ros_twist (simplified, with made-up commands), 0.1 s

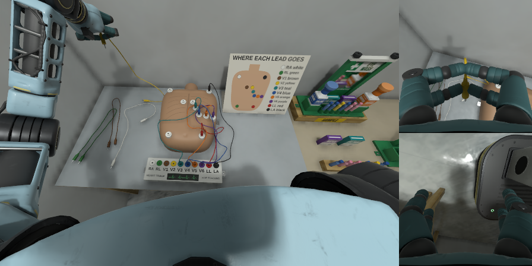R -51 -291 510, -5 0 -100, -5 100 0, 112, tips 19 -66 131, 19 66 131, -19 66 131, -19 -66 131. L 688 233 1182, 70 5 -71, 7 -100 0, 0, tips 19 4 108, 19 -6 107, -19 -11 108, -19 10 107. Base. Head -9 62. Camera 115 -11 1440, 46 -8 -88, -16 -99 0

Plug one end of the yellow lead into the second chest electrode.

right_twist: {linear: {x: 0.000, y: 0.000, z: 0.000}, angular: {x: 0.00, y: 0.00, z: 0.00}}
right_gripper: {position: 0.112}
right_thumb: {thumb_x: 0.000, thumb_y: 0.000, thumb_z: 0.000}
right_index: {index_x: 0.000, index_y: 0.000, index_z: 0.000}
right_middle: {middle_x: 0.000, middle_y: 0.000, middle_z: 0.000}
right_ring: {ring_x: 0.000, ring_y: 0.000, ring_z: 0.000}
left_twist: {linear: {x: -0.003, y: 0.004, z: 0.001}, angular: {x: 0.00, y: 0.00, z: 0.00}}
left_gripper: {position: 0.001}
left_thumb: {thumb_x: 0.000, thumb_y: 0.000, thumb_z: 0.000}
left_index: {index_x: 0.000, index_y: 0.000, index_z: 0.000}
left_middle: {middle_x: 0.000, middle_y: 0.000, middle_z: 0.000}
left_ring: {ring_x: 0.000, ring_y: 0.000, ring_z: 0.000}
cmd_vel: {linear: {x: -0.004, y: 0.042}, angular: {z: -0.12}}
head: {pan: 0.00, tilt: 0.00}
